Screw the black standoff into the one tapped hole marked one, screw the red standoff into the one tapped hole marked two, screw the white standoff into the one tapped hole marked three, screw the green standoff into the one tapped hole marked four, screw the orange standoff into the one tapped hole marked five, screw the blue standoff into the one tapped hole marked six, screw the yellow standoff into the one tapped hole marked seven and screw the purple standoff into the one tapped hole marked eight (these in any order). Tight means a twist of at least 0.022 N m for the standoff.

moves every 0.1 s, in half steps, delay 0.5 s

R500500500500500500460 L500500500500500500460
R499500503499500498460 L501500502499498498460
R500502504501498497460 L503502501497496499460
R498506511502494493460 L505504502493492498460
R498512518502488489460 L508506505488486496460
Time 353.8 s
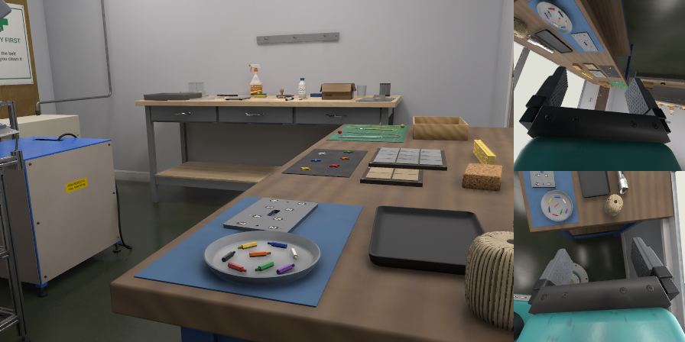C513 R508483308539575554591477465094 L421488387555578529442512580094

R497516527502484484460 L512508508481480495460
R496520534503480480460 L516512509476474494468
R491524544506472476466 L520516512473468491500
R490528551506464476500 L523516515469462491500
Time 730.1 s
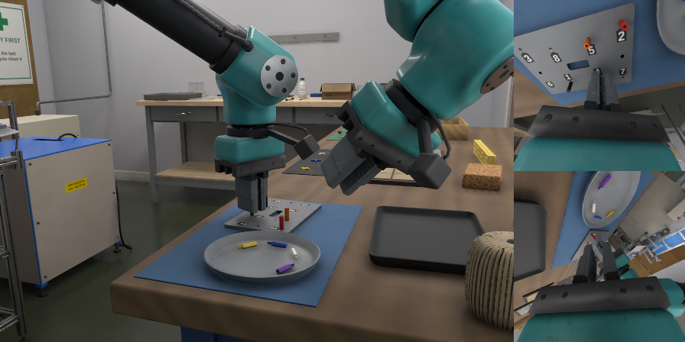C513 R520534377439573531422451462014 L495553415500600500418500443005

L500500500500592500500
L500500500500570500500
L500500500500544500500
L500500500500520500500
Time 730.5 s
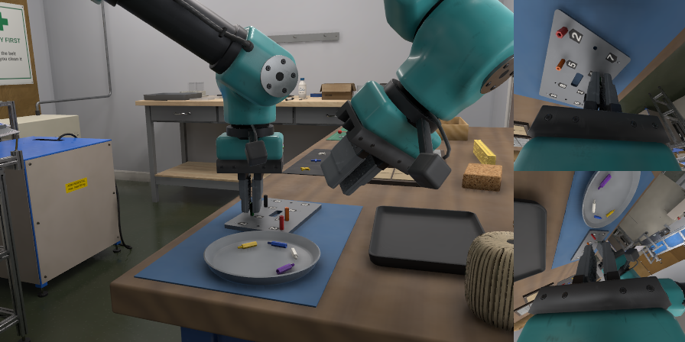C513 R520534377439573531422451462014 L495553415500600501400500509005

hold
hold
L500500500500480500510
L500500500500456500508
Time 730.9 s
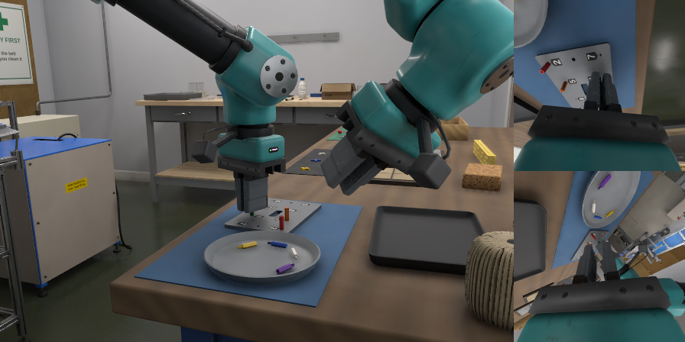C513 R520534377439573531422451462014 L495553415500600501435500576005

L500500500500430500500
L500500500500408500500
L500500500500398500500
L500500500500394500500
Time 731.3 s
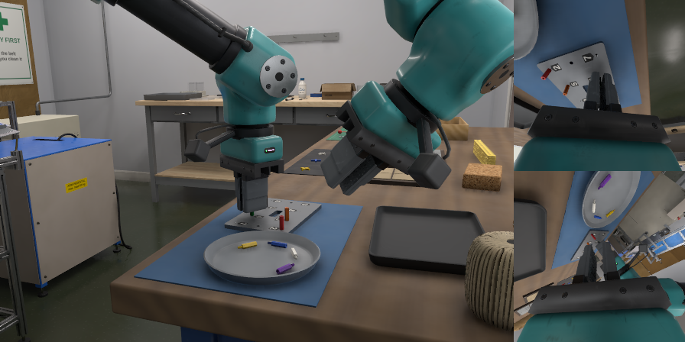C513 R520534377439573531422451462014 L495553415500600501442500581005

L500500500500394500500
L500500500500394500500
L500500500500394500500
L500500500500396500500
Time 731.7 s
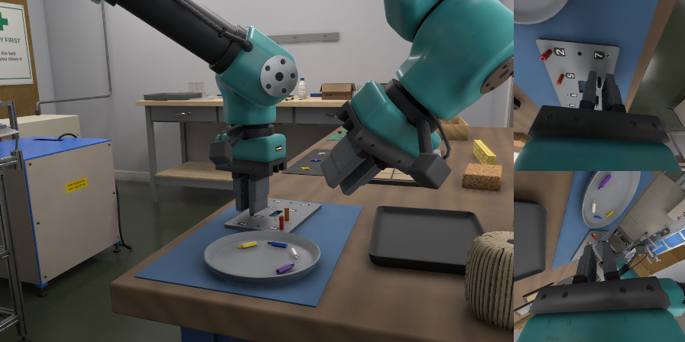C513 R520534377439573531422451462014 L495553415500600501415500552013

L500500500500396500500
L500500500500396500500
L500500500500396500500
L500500500500394500500
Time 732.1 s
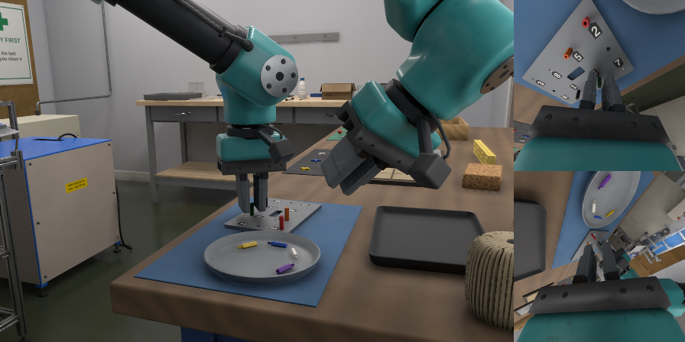C513 R520534377439573531422451462014 L495553415500600500406500466013

L500500500500396500500
L500500500500396500500
L500500500500394500500
L500500500500396500500
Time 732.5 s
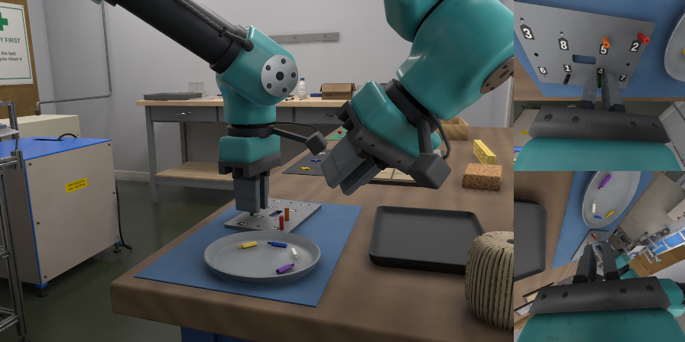C513 R520534377439573531422451462014 L495553415500600500458500409013

L500500500500396500500
L500500500500394500500
L500500500500394500500
L500500500500394500500
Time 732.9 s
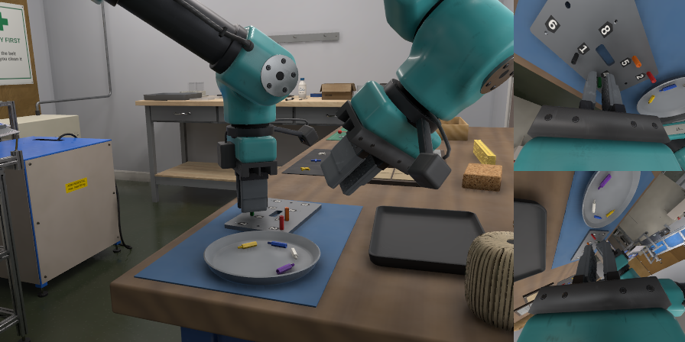C513 R520534377439573531422451462014 L495553415500600500537500407013

L500500500502394499500
L500500500502396499500
L500500500500394500500
L500500500500394500500
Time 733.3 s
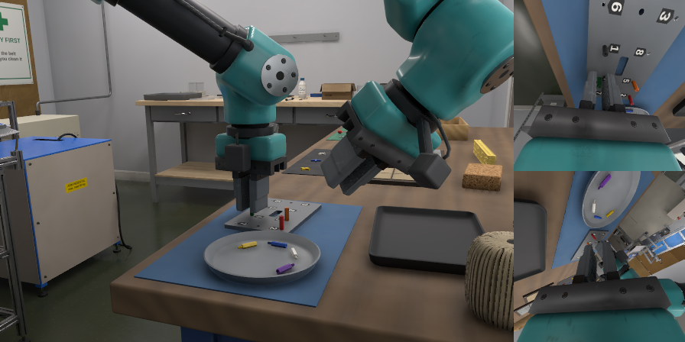C513 R520534377439573531422451462014 L495553415500600500592500461013

L500500500500394500500
L500500500500396500500
L500500500500396500500
L500500500500412500500
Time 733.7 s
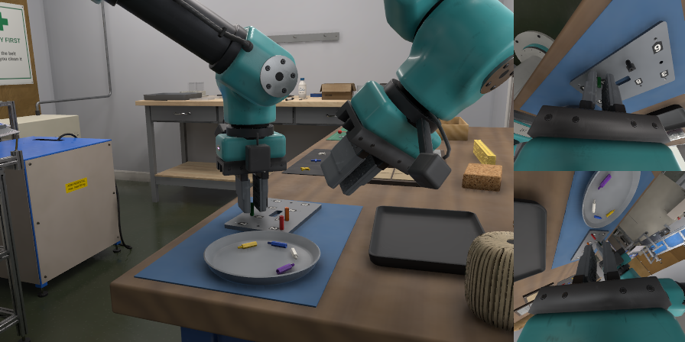C513 R520534377439573531422451462014 L495553415500600501596500530013

L500500500500438500496
L500500500502478499500
L500500500502520499497
L500500500500558500500
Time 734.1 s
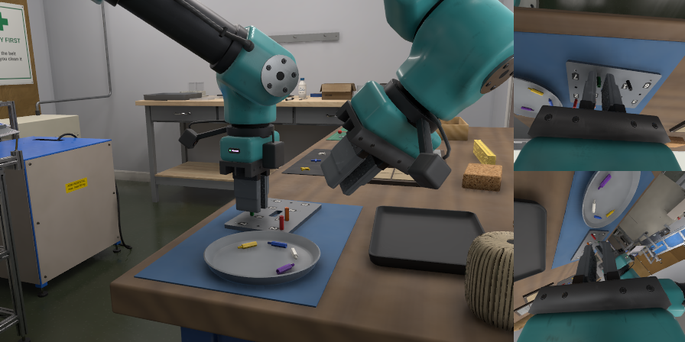C513 R520534377439573531422451462014 L495553415500600500537500593013

L500500500498588501500
L500500500500602500500
L500500500500604500497
L500500500500604500500
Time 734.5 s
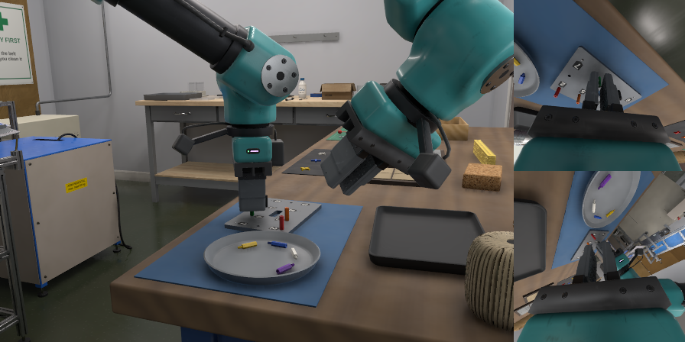C513 R520534377439573531422451462014 L495553415500600500491500600008

L500500500500606500500
L500500500500604500504
L500500500500606500500
L500500500501604502500
